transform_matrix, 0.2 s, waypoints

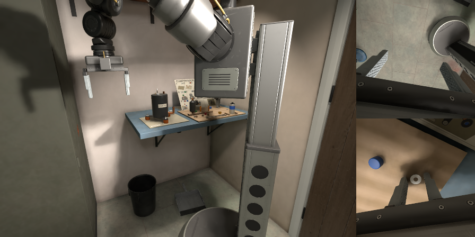R 181 -766 24, 0 0 -100, -14 -99 0, 34. L 401 300 283, 0 0 -100, -73 -69 0, 110. Base. Camera -37 750 356, 36 -89 -28, -93 -37 -3
right matrix: 0.991 -0.135 -0.001 0.181 -0.135 -0.991 0.003 -0.766 -0.001 -0.003 -1.000 0.024; gripper: 0.034
left matrix: 0.685 -0.728 0.001 0.401 -0.728 -0.685 -0.004 0.300 0.004 0.002 -1.000 0.283; gripper: 0.110
base: 0.000 0.000 0.000

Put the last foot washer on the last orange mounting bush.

right matrix: 0.991 -0.136 -0.001 0.181 -0.136 -0.991 0.003 -0.766 -0.001 -0.003 -1.000 0.021
left matrix: 0.685 -0.728 0.001 0.401 -0.728 -0.685 -0.005 0.300 0.004 0.003 -1.000 0.283
